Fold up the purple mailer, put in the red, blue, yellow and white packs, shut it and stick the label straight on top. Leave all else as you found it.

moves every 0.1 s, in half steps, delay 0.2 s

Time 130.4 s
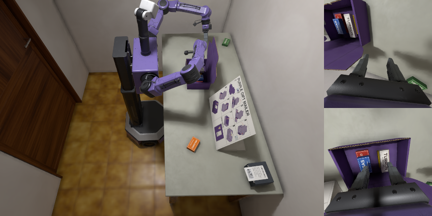C558 R562761509503598521492479597053e535692419 L591755577510587452524545586053e502705615

R534488377514494500500e463546372 L528482466472510512500
R542492374513496498500e457550383
R544494372511496500500e453554393
R542492374511494500500e449554403 L499498499499500499500
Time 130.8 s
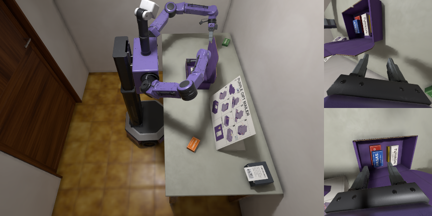C558 R567758489503595532488469594053e529699396 L597752571500577436526562574053e513707609

R544492372511494500500e447554414
R545494374513494498500e447552426 L500500500
R549492383513494498500e454548441
R554492399516494498500
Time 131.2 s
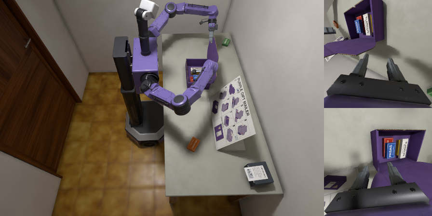C558 R575756465502591540485460591053e520708380 L597752571500577436526562574053e513707609

R563488424521492498500
R572486452525490497500
R585482488532488495500
R588480516535488495500
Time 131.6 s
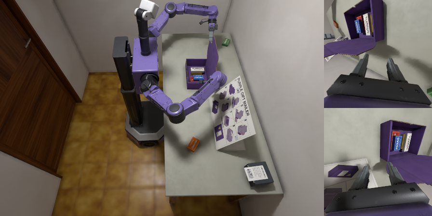C558 R586754452501585552479449584053e517714375 L596752571500577436526562574053e512707609

R567484523527492495500
R537492516516496496500
hold
hold
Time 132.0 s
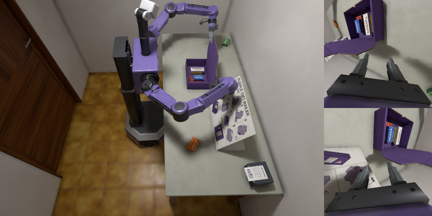C558 R596752455500577564474439575053e523715379 L597752571500577436526562574053e512707609

hold
hold
hold
hold
